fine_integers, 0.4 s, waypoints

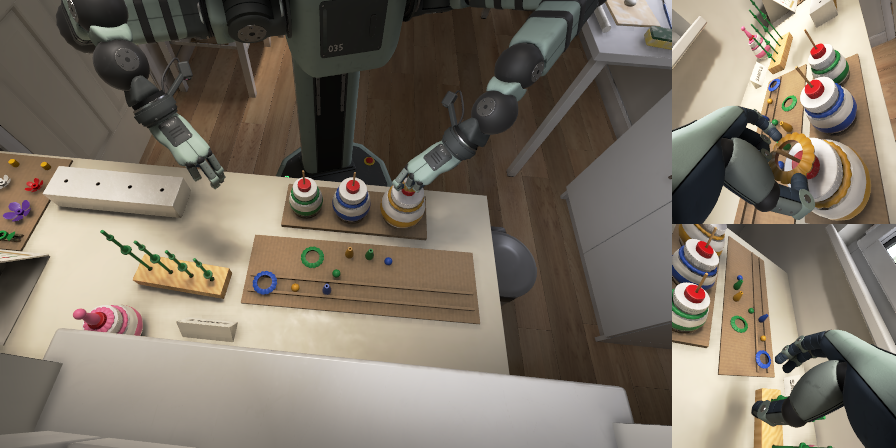R 392 -348 959, 1 1 -100, 86 51 1, 45, tips 12 11 105, 20 68 105, 5 68 105, -8 34 55. L 465 38 895, -13 -4 -99, -30 95 0, 28, tips 13 -11 91, 13 -67 92, 5 -38 53, -8 -36 47. Base. Camera 817 -226 1478, -45 14 -88, 25 97 2
39208,-34789,95937,15495,27289,178,4476,1223,1061,10474,2008,6794,10525,507,6800,10544,-846,3378,5506,46475,3768,89474,4621,-29696,300,2848,1342,-1144,9131,1344,-6737,9199,516,-3766,5340,-833,-3623,4716,0,0,0

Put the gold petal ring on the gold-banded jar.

39089,-34822,95965,15493,27280,187,4521,1237,1040,10474,2005,6810,10526,480,6853,10539,-844,3377,5516,46439,3736,88501,4633,-29702,278,1316,1342,-1726,8998,1431,-5896,9033,516,-3716,5402,-831,-3608,4762,3,3,-1
